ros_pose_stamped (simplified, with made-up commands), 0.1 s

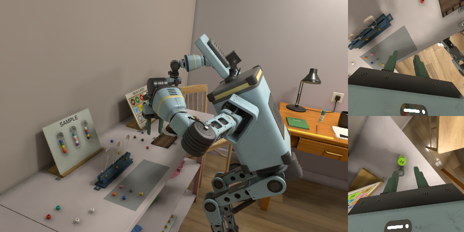R 599 -339 119, 0 -1 -100, -53 -85 1, 42. L 381 420 180, 0 0 -100, -70 -71 -1, 42. Base. Camera -43 1348 677, 32 -87 -38, -92 -37 8
right_pose: {position: {x: 0.5993, y: -0.3387, z: 0.1191}, orientation: {x: 0.961, y: -0.276, z: 0.000, w: 0.003}}
right_gripper: {position: 0.0418}
left_pose: {position: {x: 0.3811, y: 0.4196, z: 0.1800}, orientation: {x: -0.925, y: 0.381, z: -0.001, w: 0.003}}
left_gripper: {position: 0.0423}
base: {forward: 0.0000, left: 0.0000, turn_left: 0.000}

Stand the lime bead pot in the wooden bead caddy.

right_pose: {position: {x: 0.6123, y: -0.3328, z: 0.0881}, orientation: {x: 0.970, y: -0.242, z: 0.006, w: 0.005}}
left_pose: {position: {x: 0.3807, y: 0.4196, z: 0.1802}, orientation: {x: -0.925, y: 0.381, z: -0.001, w: 0.002}}
